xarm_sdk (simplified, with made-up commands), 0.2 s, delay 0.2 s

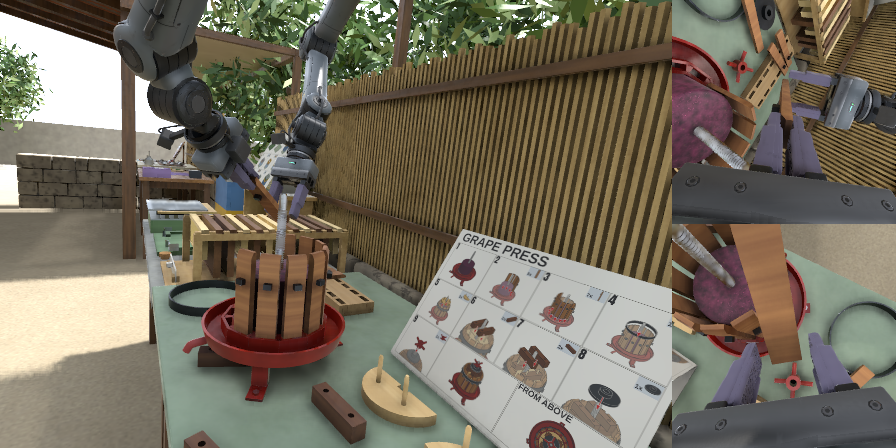R 219 -166 264, 26 43 -87, 85 -52 0, 53. L 288 -55 335, -43 -70 -57, -30 -49 82, 11. Base. Camera 228 695 396, -15 -97 -18, -99 14 9
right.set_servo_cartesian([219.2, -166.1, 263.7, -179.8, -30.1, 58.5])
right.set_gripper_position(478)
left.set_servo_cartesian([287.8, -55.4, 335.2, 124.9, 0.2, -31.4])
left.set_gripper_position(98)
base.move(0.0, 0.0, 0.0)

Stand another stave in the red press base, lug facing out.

right.set_servo_cartesian([200.5, -216.0, 274.5, -176.8, -24.2, 51.5])
left.set_servo_cartesian([316.2, -40.8, 343.3, 131.7, -3.5, -34.7])
left.set_gripper_position(0)
